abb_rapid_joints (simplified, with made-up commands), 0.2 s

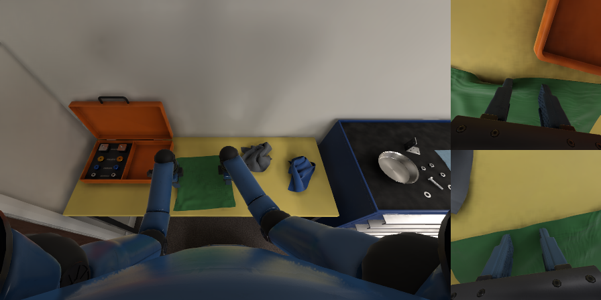R joints -26 17 70 0 -86 -68, 486 -13 22, 0 0 -100, -100 -7 0, 42. L joints 3 6 85 0 -91 -89, 470 238 24, 0 0 -100, 100 7 0, 42. Torso joints 775. Base. Head 0 57. Camera 100 0 887, 54 0 -84, 0 -100 0
T_ROB_R: MoveAbsJ [-26.5,16.6,69.8,0.1,-86.5,-67.7], v10, fine, tool0;
T_ROB_R: g_MoveTo 42.4;
T_ROB_L: MoveAbsJ [3.4,5.8,84.7,0.1,-90.7,-89.3], v10, fine, tool0;
T_ROB_L: g_MoveTo 42.0;
Set_torso [774.7];
Set_base [0.0,0.0,0.0];
Set_head [0.0,57.4];

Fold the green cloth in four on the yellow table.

T_ROB_R: MoveAbsJ [-26.5,16.9,68.2,0.1,-85.2,-67.7], v40, fine, tool0;
T_ROB_L: MoveAbsJ [3.4,5.8,83.2,0.1,-89.1,-89.3], v50, fine, tool0;
Set_base [-0.2,-0.2,0.0];
